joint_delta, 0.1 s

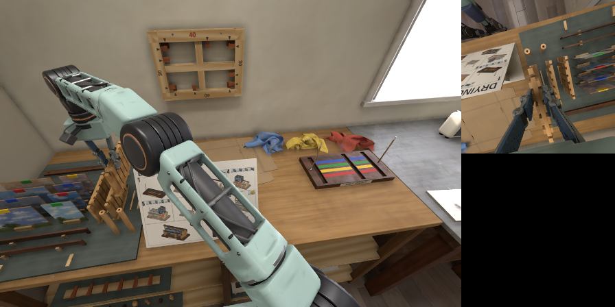R joints -38 59 13 34 -11 88 44, 535 450 272, -1 0 -100, -1 100 0, 21. Torso joints 452. Base. Camera 3 123 745, 74 -11 -67, -15 -99 0

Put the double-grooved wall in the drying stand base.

R500463499481504556496491 B500500500
